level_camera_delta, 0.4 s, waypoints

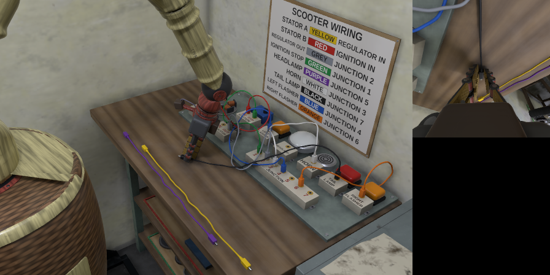R -50 782 1058, -28 94 18, -30 9 -95, 14. Base. Camera 806, 0 56 83, 100 0 0

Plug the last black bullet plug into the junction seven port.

R499504497499500500486 B500500500
